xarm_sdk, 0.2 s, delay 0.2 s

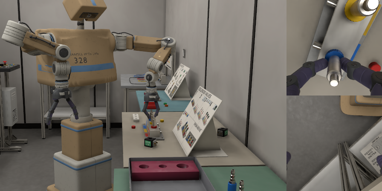R 298 -304 1017, 1 0 -100, 0 100 0, 126, tips 0 -74 146, 0 74 147. L 273 302 923, 0 1 -100, -29 -96 -1, 14, tips 0 14 144, 0 -17 145. Base. Camera 1664 -1132 1426, -70 69 -19, 70 71 1
right.set_servo_cartesian([297.6, -303.8, 1016.9, -179.9, 0.4, -180.0])
right.set_gripper_position(850)
right.move_thumb(0.0, -74.4, 146.1)
right.move_index(0.0, 73.7, 146.7)
left.set_servo_cartesian([273.2, 301.5, 922.6, -179.5, 0.1, -16.7])
left.set_gripper_position(97)
left.move_thumb(0.0, 14.3, 144.2)
left.move_index(0.0, -16.7, 145.4)
base.move(0.0, 0.0, 0.0)

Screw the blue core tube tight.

right.set_servo_cartesian([298.5, -303.3, 1017.1, -179.9, 0.4, -179.9])
right.move_index(0.0, 73.6, 146.8)
left.set_servo_cartesian([274.7, 300.4, 922.8, -180.0, -0.1, -17.3])
left.set_gripper_position(3)
left.move_thumb(0.0, 9.3, 140.2)
left.move_index(0.0, -0.7, 136.5)
